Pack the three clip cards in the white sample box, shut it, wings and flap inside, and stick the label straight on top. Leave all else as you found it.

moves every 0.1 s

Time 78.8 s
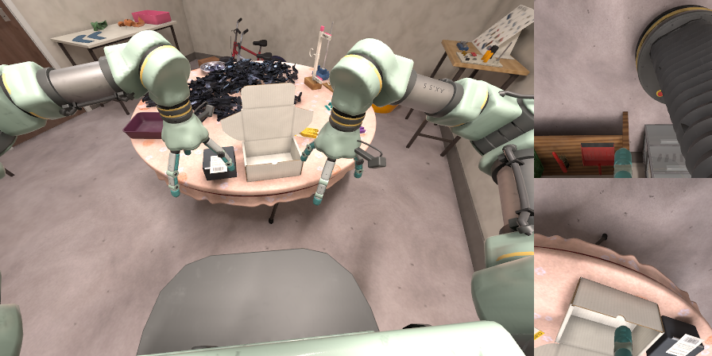C549 R535585330500600500400500493142t500418647i571541647m429541647e601542314 L454584336500600500600500507142t500582647i571459647m429459647e391532305 E495548

R500499499 L500499499
B500495505
B500481516
B501465529
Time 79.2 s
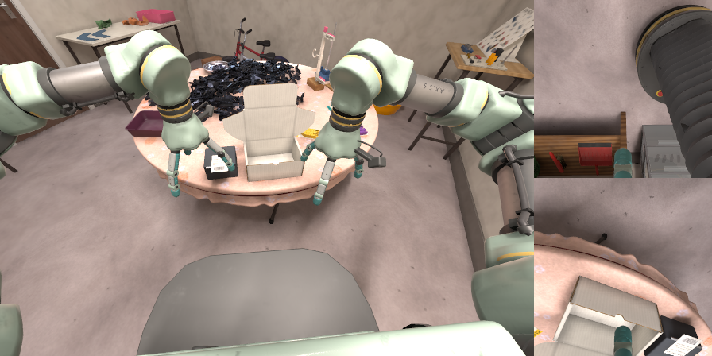C549 R535585330501600500400501493142t500418647i571541647m429541647e602542313 L455584336501600500600499507142t500582647i571459647m429459647e393532306 E495548

B502454538
B502453539
B501461533
R496498499 B501477519
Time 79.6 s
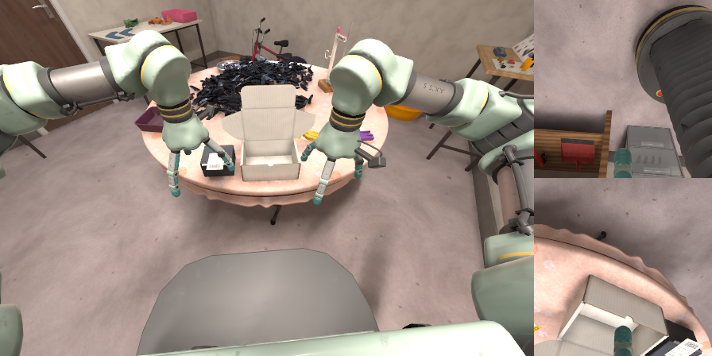C549 R534586330499600500400499493142t500418647i571541647m429541647e597542313 L453584336499600500600501507142t500582647i571459647m429459647e388532305 E495548

hold
B500500501
B500500502
B500497503
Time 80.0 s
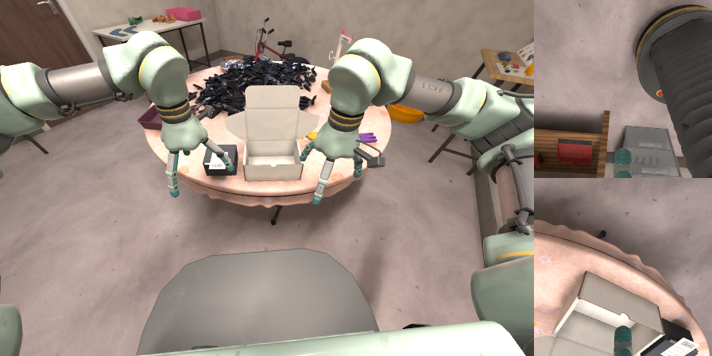C549 R535585330501600500400501493142t500418647i571541647m429541647e602542314 L454584336501600500600499507142t500582647i571459647m429459647e392532304 E495548

B500495503
B500494504
B500493505
B500492507
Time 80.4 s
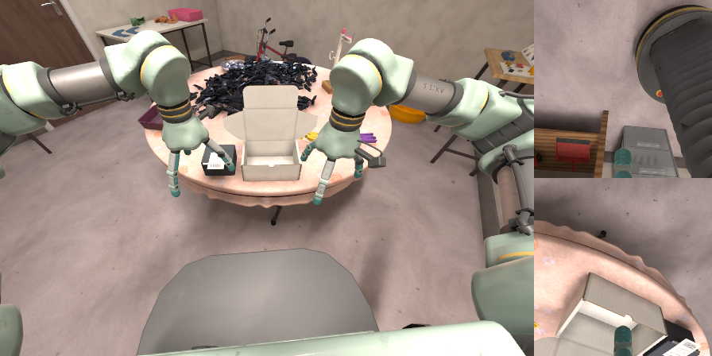C549 R535585330500600500400500493142t500418647i571541647m429541647e600542313 L454584336500600500600500507142t500582647i571459647m429459647e391532305 E495548

B500492507
B500491508
B500490508
B500489509
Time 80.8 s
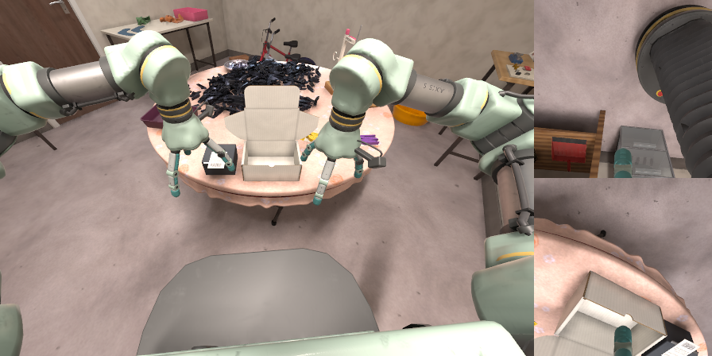C549 R535585330500600500400500493142t500418647i571541647m429541647e601542313 L454584336500600500600500507142t500582647i571459647m429459647e391532305 E495548

B501489509
B501489509
B500489510
B500489510
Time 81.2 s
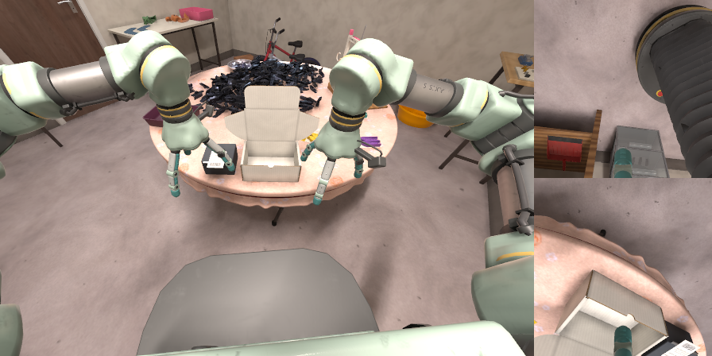C549 R535585330500600500400500493142t500418647i571541647m429541647e601542313 L454584336500600500600500507142t500582647i571459647m429459647e391532305 E495548

B500488510
B500488510
B500488510
B500489509
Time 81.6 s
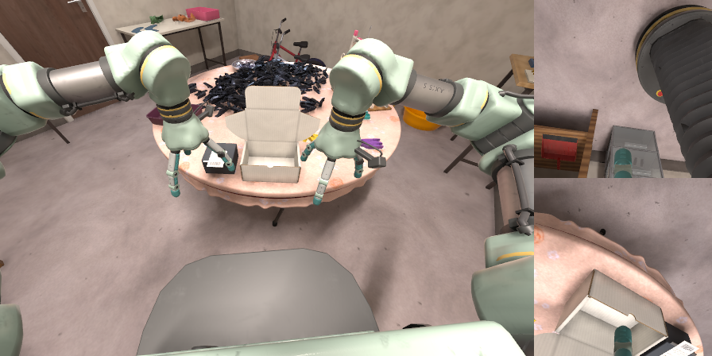C549 R535585330500600500400500493142t500418647i571541647m429541647e600542313 L454584336500600500600500507142t500582647i571459647m429459647e391532305 E495548

B500489509
B500490509
B500490508
B500491507
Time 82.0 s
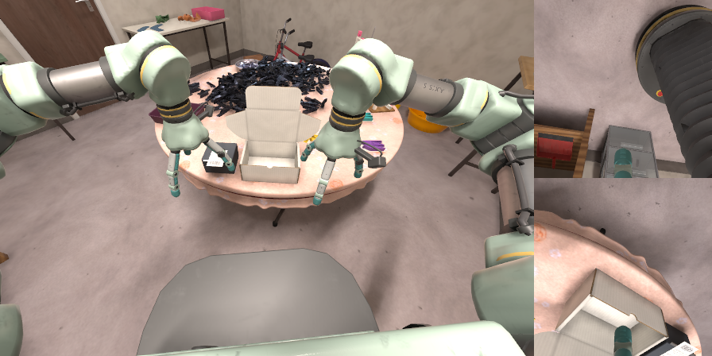C549 R535585330500600500400500493142t500418647i571541647m429541647e600542314 L454584336500600500600500507142t500582647i571459647m429459647e391532305 E495548

B500492507
B501493506
B500494505
B500495504
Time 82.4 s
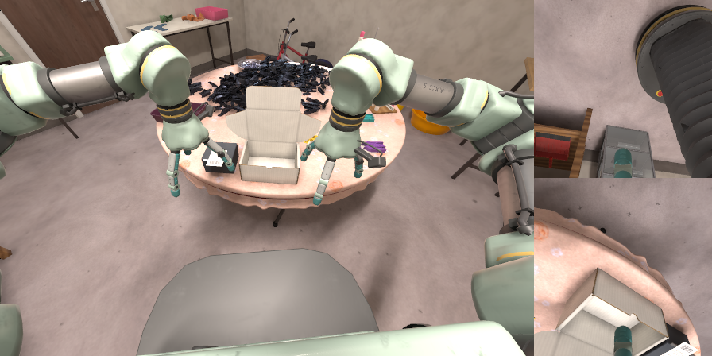C549 R535585330500600500400500493142t500418647i571541647m429541647e601542313 L454584336500600500600500507142t500582647i571459647m429459647e391532305 E495548

B500496504
B500497503
B500498502
hold
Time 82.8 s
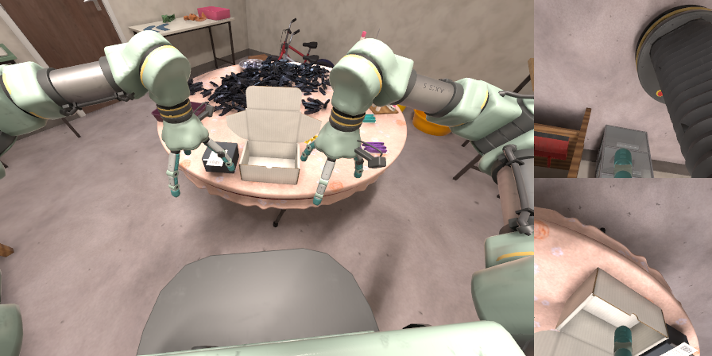C549 R535585330500600500400500493142t500418647i571541647m429541647e601542314 L454584336500600500600500507142t500582647i571459647m429459647e391532305 E495548

hold
hold
B500499501
hold
B500498502
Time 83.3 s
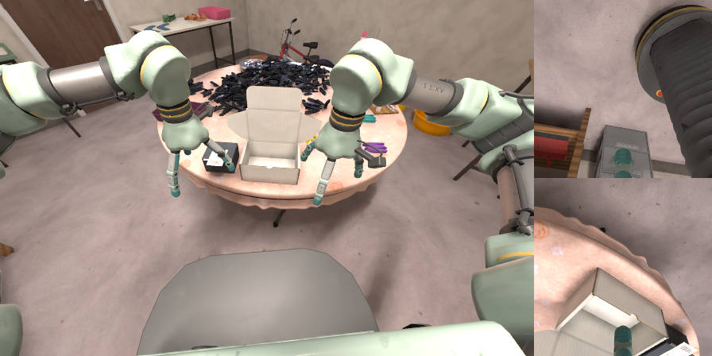C549 R535585330500600500400500493142t500418647i571541647m429541647e601542314 L454584336500600500600500507142t500582647i571459647m429459647e391532305 E495548

B500497502
hold
B500497502
B500497503
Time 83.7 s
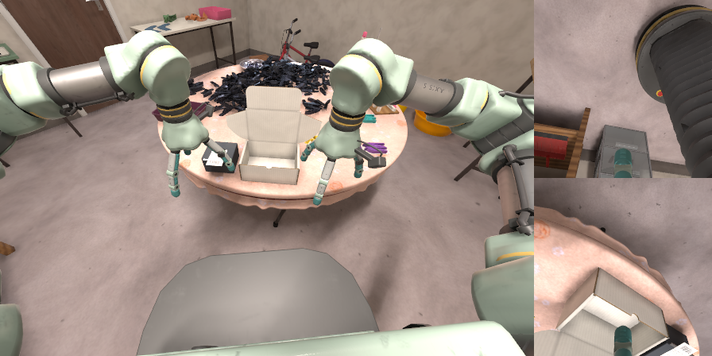C549 R535585330500600500400500493142t500418647i571541647m429541647e601542314 L454584336500600500600500507142t500582647i571459647m429459647e391532305 E495548

B500496504
B500496503
B500496503
B500496503
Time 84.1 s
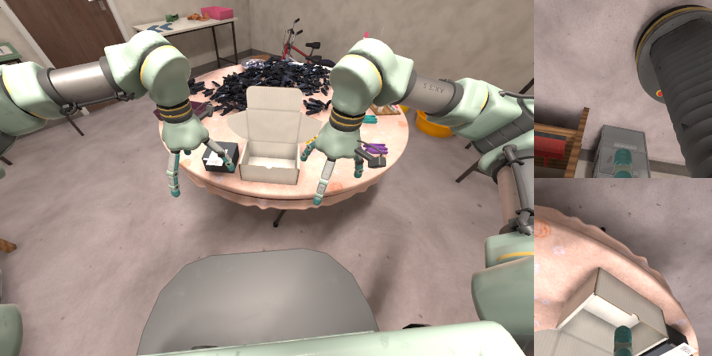C549 R535585330500600500400500493142t500418647i571541647m429541647e601542314 L454584336500600500600500507142t500582647i571459647m429459647e391532305 E495548

B500495504
B500495504
B500495505
B500495505
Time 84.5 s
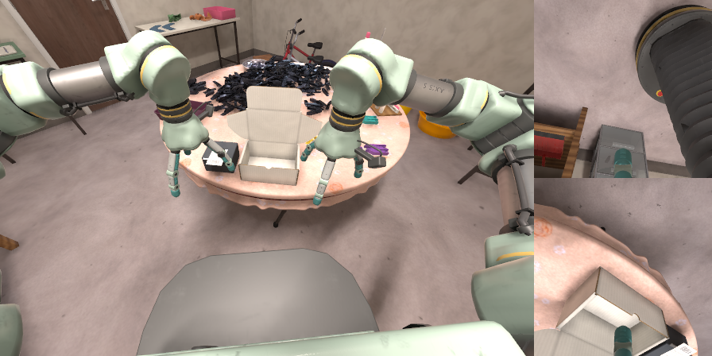C549 R535585330500600500400500493142t500418647i571541647m429541647e601542314 L454584336500600500600500507142t500582647i571459647m429459647e391532305 E495548

B500494505
B500494504
B500494505
B500500500
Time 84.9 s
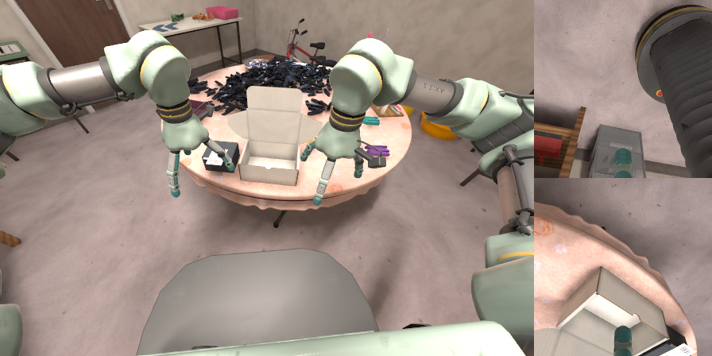C549 R535585330500600500400500493142t500418647i571541647m429541647e601542314 L454584336500600500600500507142t500582647i571459647m429459647e391532304 E495548

hold
hold
hold
hold
